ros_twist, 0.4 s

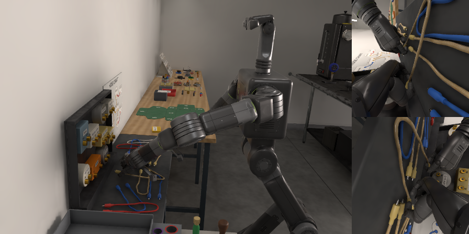R 514 -68 828, 53 -50 -69, 61 79 -11, 10, tips 17 29 107, 18 65 108, 6 43 74, -10 40 66, -21 39 60. L 585 73 843, 70 -15 -70, 21 98 0, 0, tips 17 -36 106, 19 -53 108, 6 -45 62, -10 -42 56, -22 -42 51. Base. Camera 326 1339 1513, 2 -96 -29, -100 -3 4

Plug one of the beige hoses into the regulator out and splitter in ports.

right_twist: {linear: {x: 0.000, y: 0.000, z: -0.025}, angular: {x: -0.01, y: 0.02, z: 0.03}}
right_gripper: {position: 0.010}
right_thumb: {thumb_x: 0.000, thumb_y: 0.000, thumb_z: 0.000}
right_index: {index_x: 0.000, index_y: 0.000, index_z: 0.000}
right_middle: {middle_x: 0.000, middle_y: 0.000, middle_z: 0.000}
right_ring: {ring_x: 0.000, ring_y: 0.000, ring_z: 0.000}
right_little: {little_x: 0.000, little_y: 0.000, little_z: 0.000}
left_twist: {linear: {x: -0.001, y: 0.000, z: 0.001}, angular: {x: 0.00, y: 0.00, z: 0.00}}
left_gripper: {position: 0.000}
left_thumb: {thumb_x: 0.000, thumb_y: 0.000, thumb_z: 0.000}
left_index: {index_x: 0.000, index_y: 0.000, index_z: 0.000}
left_middle: {middle_x: 0.000, middle_y: 0.000, middle_z: 0.000}
left_ring: {ring_x: 0.000, ring_y: 0.000, ring_z: 0.000}
left_little: {little_x: 0.000, little_y: 0.000, little_z: 0.000}
cmd_vel: {linear: {x: 0.000, y: 0.000}, angular: {z: 0.000}}
